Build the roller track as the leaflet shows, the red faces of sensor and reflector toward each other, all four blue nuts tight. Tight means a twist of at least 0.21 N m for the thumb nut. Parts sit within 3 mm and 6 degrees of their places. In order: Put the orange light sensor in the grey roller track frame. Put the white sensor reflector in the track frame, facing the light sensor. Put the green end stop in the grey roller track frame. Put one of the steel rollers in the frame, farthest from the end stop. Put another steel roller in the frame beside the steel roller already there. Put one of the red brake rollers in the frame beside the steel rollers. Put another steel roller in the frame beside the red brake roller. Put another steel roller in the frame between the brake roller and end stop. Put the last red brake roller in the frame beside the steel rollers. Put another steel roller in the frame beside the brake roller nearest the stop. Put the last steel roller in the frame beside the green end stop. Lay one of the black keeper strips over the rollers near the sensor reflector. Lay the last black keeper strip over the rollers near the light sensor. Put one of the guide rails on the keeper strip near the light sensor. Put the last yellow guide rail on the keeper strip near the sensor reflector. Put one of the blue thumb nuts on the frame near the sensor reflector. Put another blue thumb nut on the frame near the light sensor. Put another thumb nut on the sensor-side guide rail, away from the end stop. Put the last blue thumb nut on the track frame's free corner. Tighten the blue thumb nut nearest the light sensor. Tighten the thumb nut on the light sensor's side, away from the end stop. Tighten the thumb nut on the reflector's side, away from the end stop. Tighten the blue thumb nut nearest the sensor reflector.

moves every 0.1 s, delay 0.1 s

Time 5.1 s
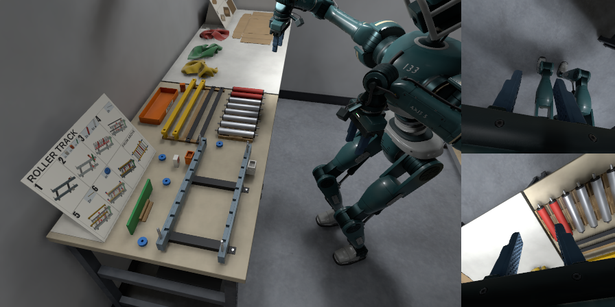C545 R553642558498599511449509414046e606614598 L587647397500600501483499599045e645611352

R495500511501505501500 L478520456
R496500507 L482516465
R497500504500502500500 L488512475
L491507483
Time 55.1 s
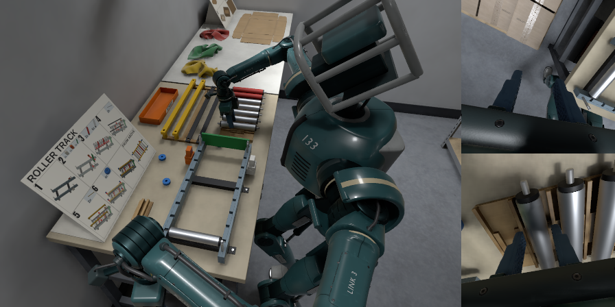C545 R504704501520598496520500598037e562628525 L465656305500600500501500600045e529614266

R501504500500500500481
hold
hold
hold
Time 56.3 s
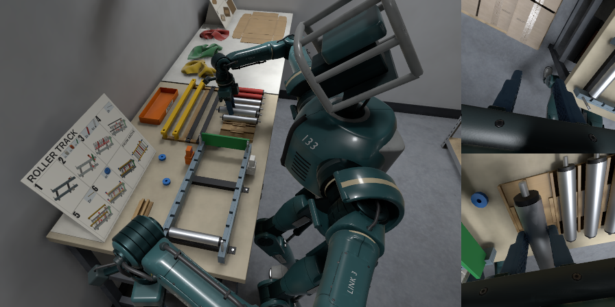C545 R504681496519598496520500598029e564626525 L465656305500600500501500600045e529614266

R487474449e460504495 Le500501500
R485488441e452504491
R484498440e449505487
R485504439500501500500e446506481
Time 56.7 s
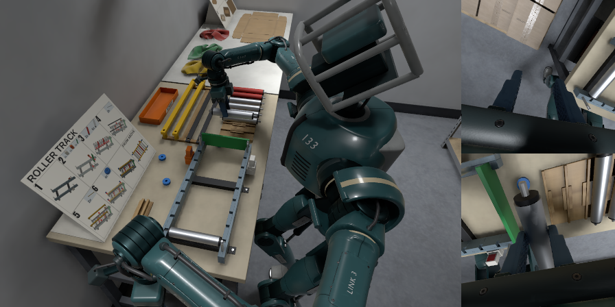C545 R497671471520598496520500598029e542629522 L465656305500600500501500600045e529614266

R484505437
R485505439
R485505438
R485504439500500500500
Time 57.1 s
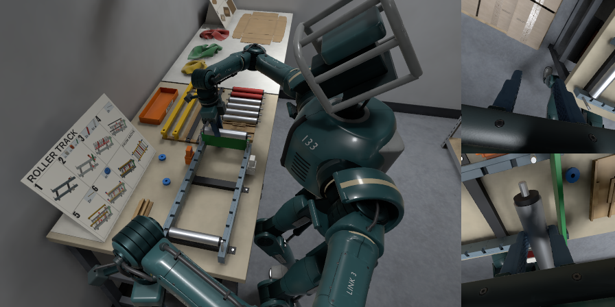C545 R491673448520598496521500598029e524631513 L465656305500600500501500600045e529615266

R484504439
R484505438
R485505439
R485504438
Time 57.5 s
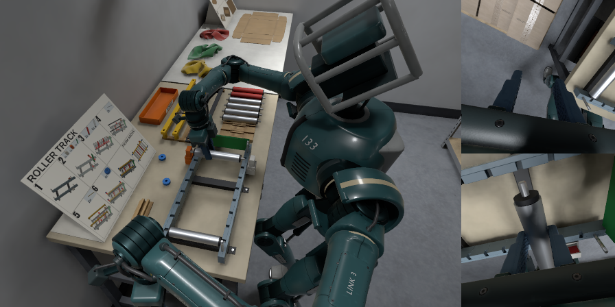C545 R484676418521598496521499598029e500634489 L465656305500600500501500600045e529615266

R484504440
R484505439500501501500
R484506440
R485510443
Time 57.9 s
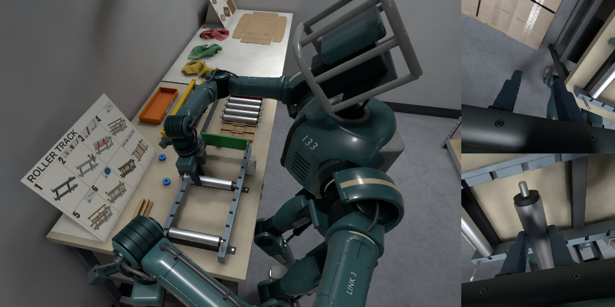C545 R478678395521598496522499598029e491634470 L465656305500600500501500600045e529615266

R486515449
R490520463
R493522477
R496519490
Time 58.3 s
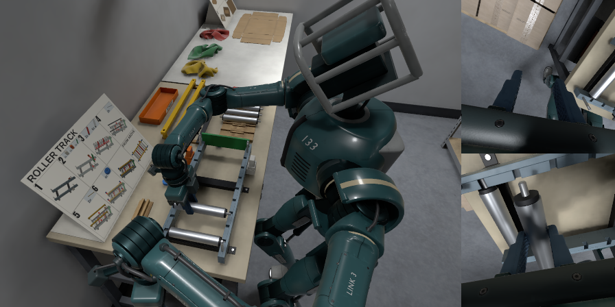C545 R473686375521598496522499598029e488637447 L465656305500600500501500600045e529615266

R498514497
R498508501
R499504501
R500502500
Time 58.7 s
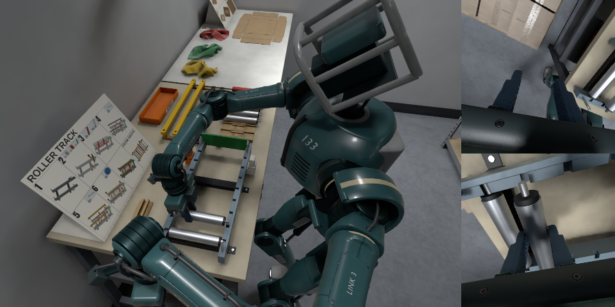C545 R472690374520598496522500598029e488639446 L465656305500600500501500600045e529615266

hold
hold
hold
R500504501
R499509502
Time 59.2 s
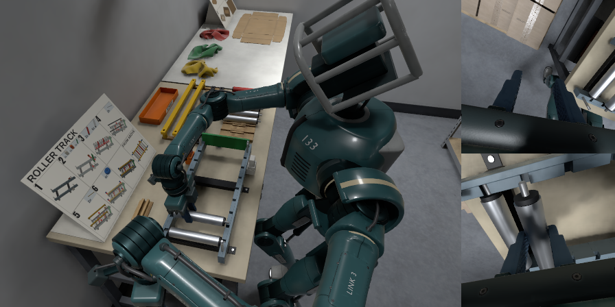C545 R472690374520598495522500598029e488639446 L465656305500600500501500600045e529615266

R499510502
R500509501
R500508500
R500508500
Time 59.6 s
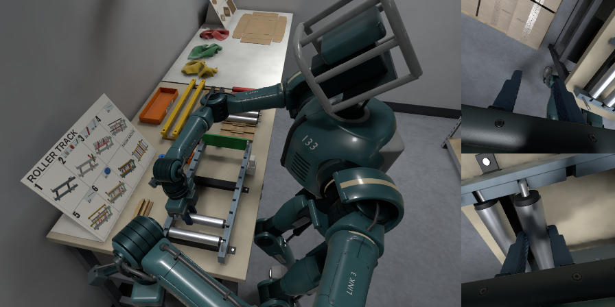C545 R472695374520598496522500598029e489641446 L465656305500600500501500600045e529615266

R500507500
R500506500
R500505500
R500503500
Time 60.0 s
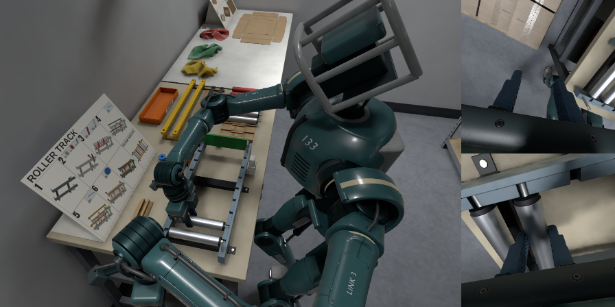C545 R472698374521598495522500598029e489643446 L465656305500600500501500600045e529615266

hold
R500501500500500500500
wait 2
R500502500500500500515
R500502500500500500508
hold
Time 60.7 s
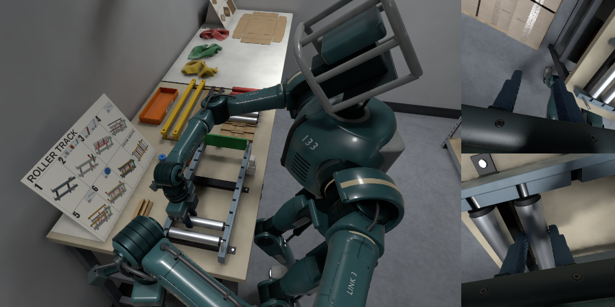C545 R472699374521598495522500598035e489643446 L465656305500600500501500600045e529615266

hold
R500493500
R501483500
R502473508
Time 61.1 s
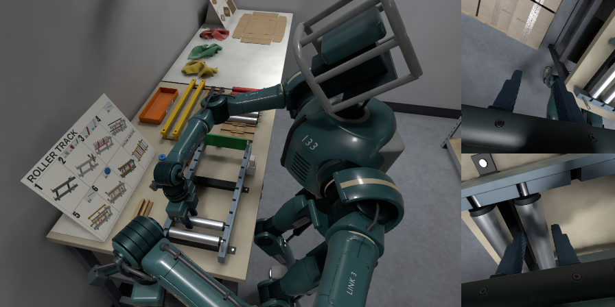C545 R472696374521598495522500598037e489641446 L465656305500600500501500600045e529615266

R505467522500500499500
R508470537
R511481550499500498500
R512490558
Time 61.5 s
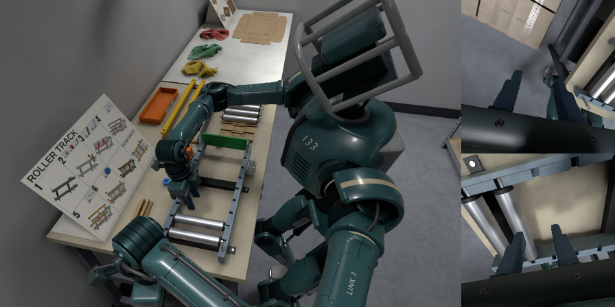C545 R475684389521598495522501598037e489637462 L465656305500600500501500600045e529615266

R513495561500500497500
R514497560
R513499561500499497500
R513499561
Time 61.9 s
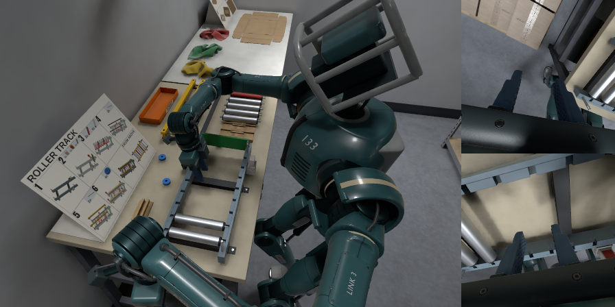C545 R481682412523597494522500598037e495637480 L465656305500600500501500600045e529615266

R513498560500500498500
R514498561500500497500
R514498561
R513498562500500498500
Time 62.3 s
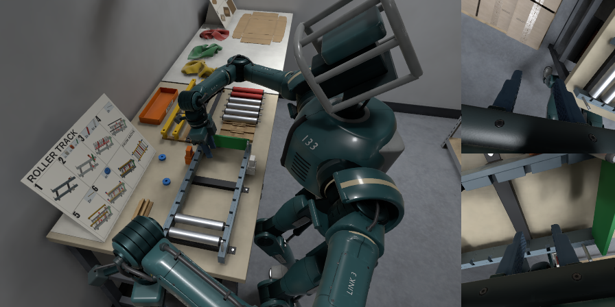C545 R486682438526596494521500598037e510636501 L465656305500600500501500600045e529615266

R513498561500500498500
R513499560500500498500
R513498560500499498500e545489525
R513498560500499498500
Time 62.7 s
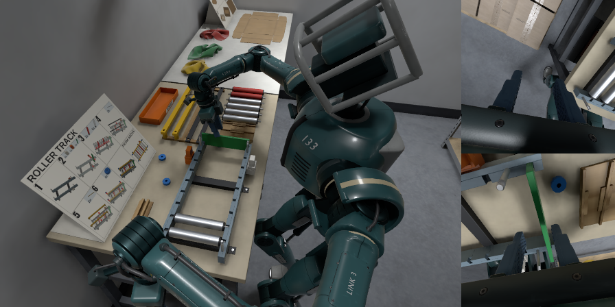C545 R493681467528596494521500598037e534632519 L465656305500600500501500600045e529615266

R513498560500500498500
R513498561500500498500
R513498560500500498500
R514498560500500498500
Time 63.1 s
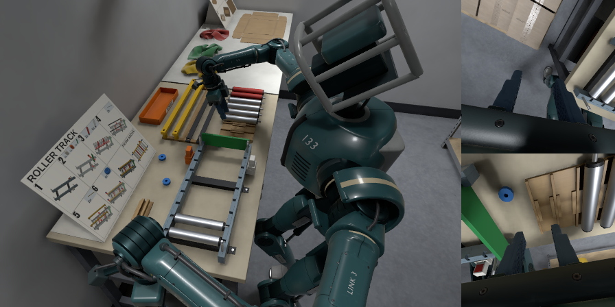C545 R498680493531595493521500598037e551629524 L465656305500600500501500600045e529615266

R514498560
R513498560500500499500
R513498560500500498500
R513498560
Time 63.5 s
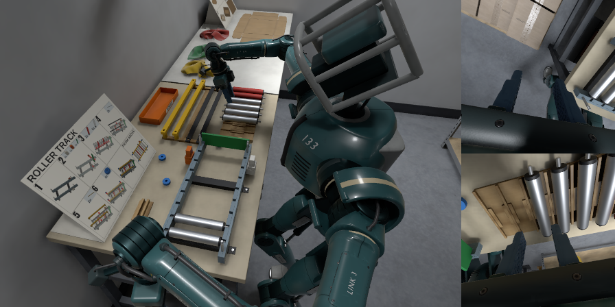C545 R504679519533594492521501598037e561627525 L465656305500600500501500600045e529615266

R513498560500499498500
R513500559
R512504559500500499500
R512512555501500498500
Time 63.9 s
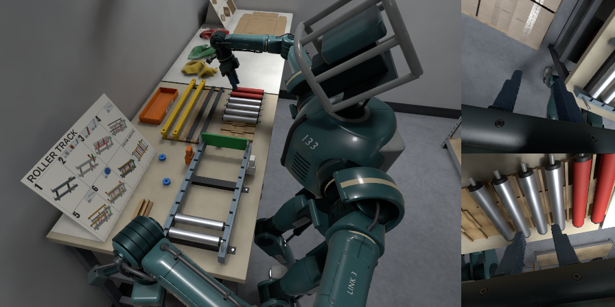C545 R509678542535593492521501598037e563627525 L465656305500600500501500600045e529615266

R510524546
R507531534
R503530519501499500500
R500525507
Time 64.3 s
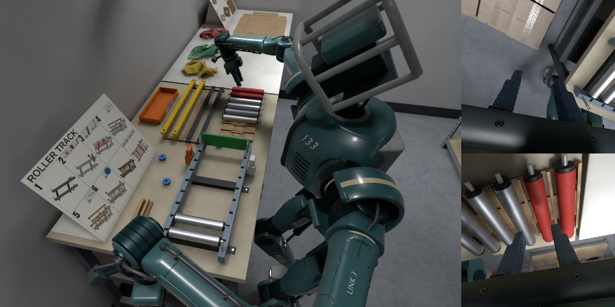C545 R514688560537593491521501598037e558629525 L465656305500600500501500600045e529615266

R499518502
R498511500
R499507500
R499504500
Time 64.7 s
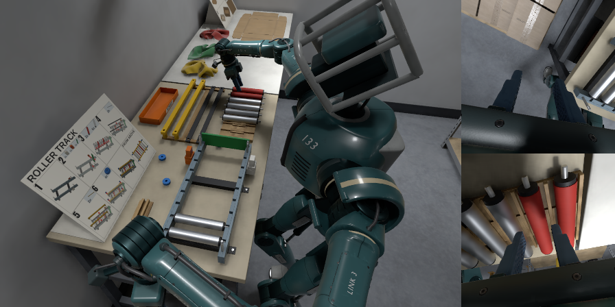C545 R514695560537593492520500598037e555631525 L465656305500600500501500600045e529615266

hold
hold
hold
R500506500
R500512500
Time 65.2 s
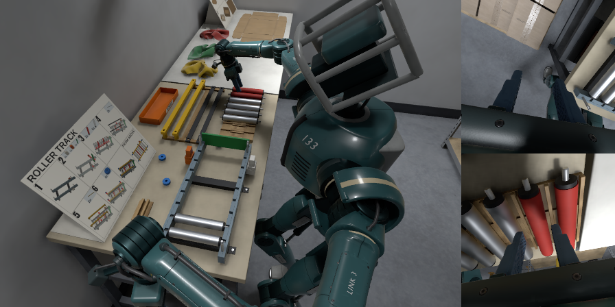C545 R513696561536593492520500598037e555631525 L465656305500600500501500600045e529615266

R503516500500499500500
R505516500
R505513499
R504510499
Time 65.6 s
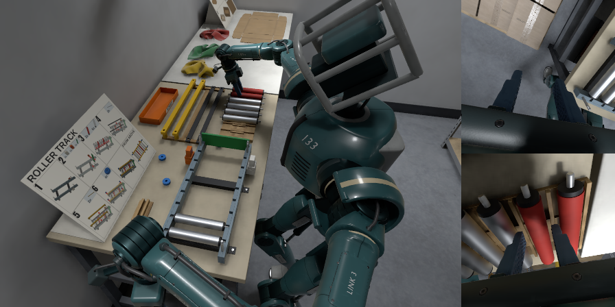C545 R515702560536593492520500598037e555632524 L465656305500600500501500600045e529615266

R503506500
R502504500501500500481
hold
hold
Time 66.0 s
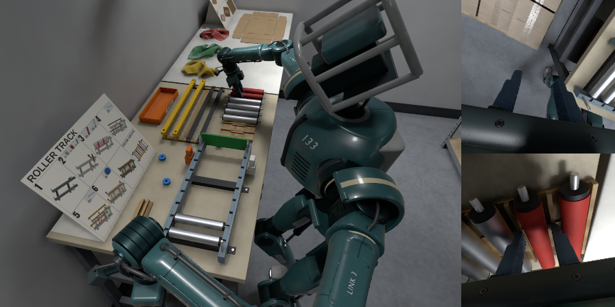C545 R516706560537593493520500598030e556632525 L465656305500600500501500600045e529615266

hold
R500498500
R500489500
R499478498
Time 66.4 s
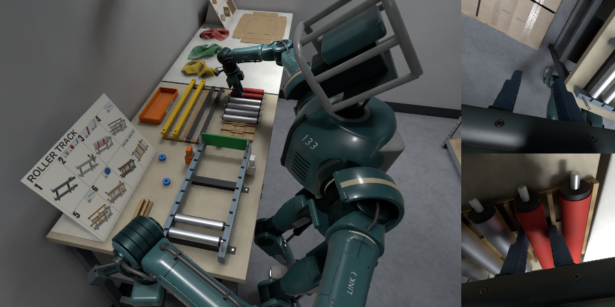C545 R516704560536593493520499598029e556631525 L465656305500600500501500600045e529615266

R497466489499500500500
R495459479
R492463464
R489472452
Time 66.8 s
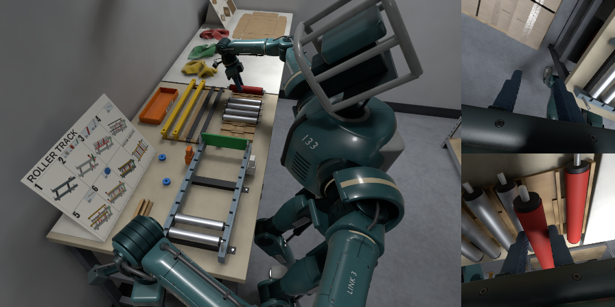C545 R514690554536593493519500598029e560628525 L465656305500600500501500600045e529615266

R487482445499501500500
R485489441499501500500
R486492441
R486492441
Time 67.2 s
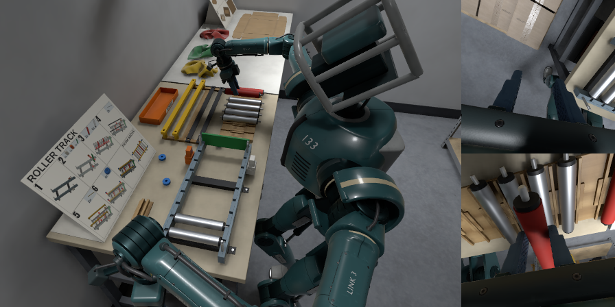C545 R508682527536593493520499598029e563626525 L465656305500600500501500600045e529615266

R486492440
R485493440
R485493440e474505497 Le500500501
R485492440e470504495
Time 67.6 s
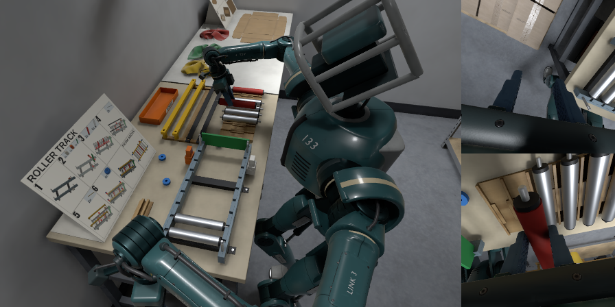C545 R503680505536593493520499598029e558628525 L465656305500600500501500600045e529615266

R485491440e466504493
R486493439500501499500
R486493440
R486492440
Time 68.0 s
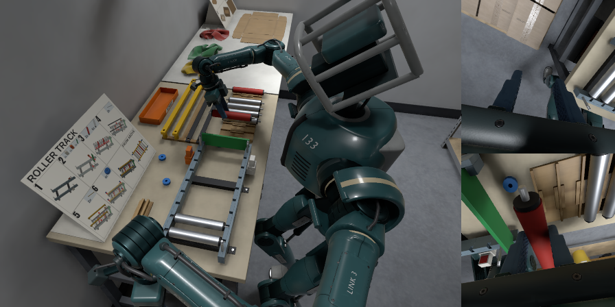C545 R497676480536593493521499598029e544630522 L465656305500600500501500600045e529614266

R486491440
R486492440e455501475
R487493440e456498471
R486492440e458491469
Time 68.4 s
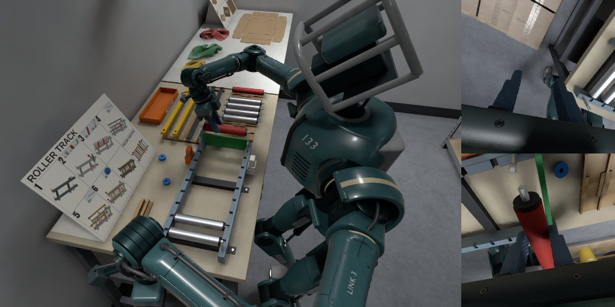C545 R490673451537593493521499598029e519632510 L465656305500600500501500600045e529614266

R486492442e461491466
R486492441e462495461
R486492440
R487493441500501500500
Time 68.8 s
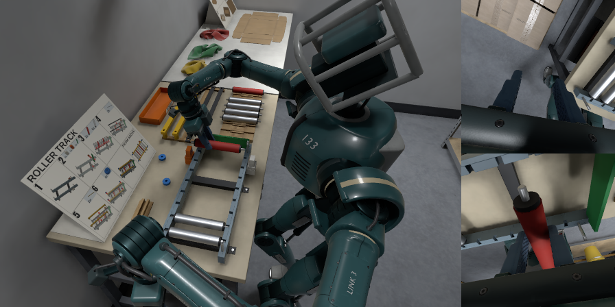C545 R485670429537593493521500598029e506629498 L465656305500600500501500600045e529614266

R487492441
R487494442
R487503443
R487514446
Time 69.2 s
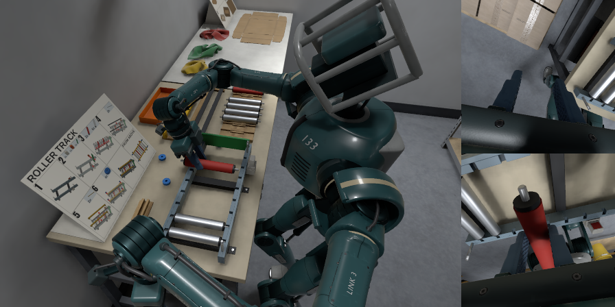C545 R479668400537592492522499598029e491628471 L465656305500600500501500600045e529615266

R489530457500500501500
R492541472
R496540486
R498533495
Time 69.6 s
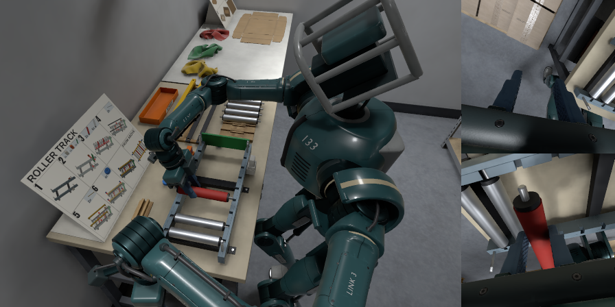C545 R475681387537593493522499598029e489632459 L465656305500600500501500600045e529615266

R499523499
R499515500
R499509501
R500505501
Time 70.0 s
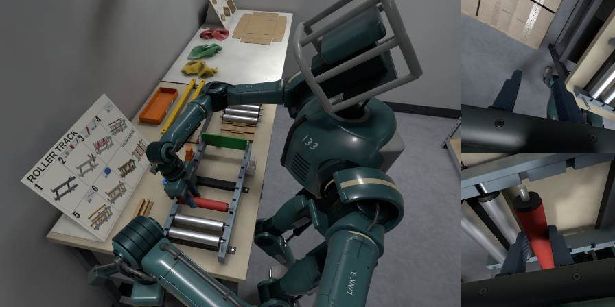C545 R475690386537593492522500598029e489637457 L465656305500600500501500600045e529615266

hold
R500500500
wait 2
R500504500500500499500
R500509501
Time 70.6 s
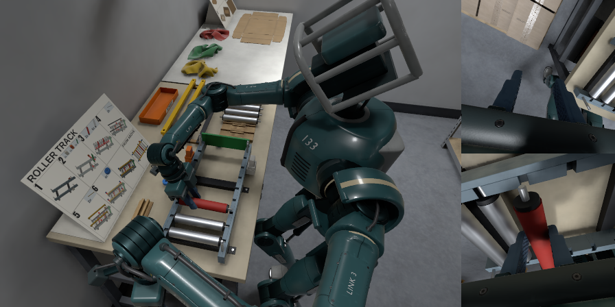C545 R475691386537593492522500598029e489639457 L465656305500600500501500600045e529615266

R500511501500499499500
R500510501
R500509500
R500508500
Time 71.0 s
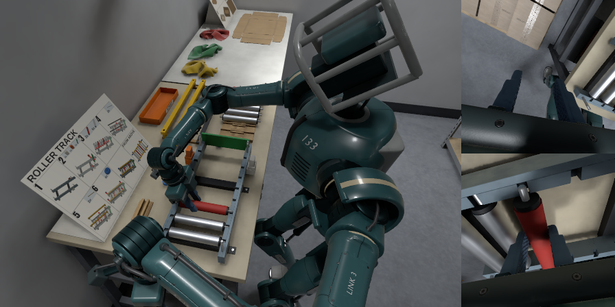C545 R475696386538592492521499598029e489641457 L465656305500600500501500600045e529615266

R500506500
R500504500
R500502500
hold
